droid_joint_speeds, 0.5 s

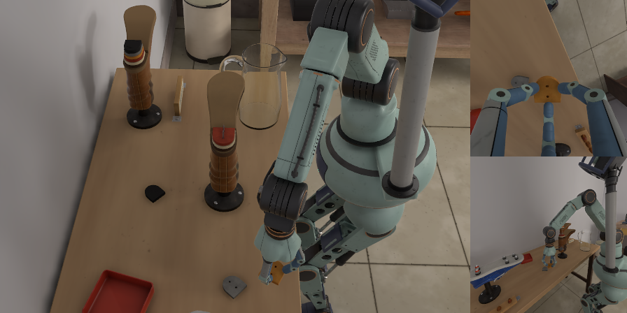R joints -63 29 99 -9 47 -52, 225 455 110, 1 1 -100, -51 86 1, 35, tips 0 -26 146, 22 13 146, -21 12 146. Torso joints 277. Base. Camera 315 1066 1144, 0 -67 -74, -100 -1 1

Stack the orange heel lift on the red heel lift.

[0.12, -0.44, 0.01, 0.04, 0.41, 1.38, 0.86, 0.000, 0.000, 0.000, 0.000, 0.000, 0.000, 0.000, 0.000, 0.000, 0.000, 0.000, 0.000, 0.000]
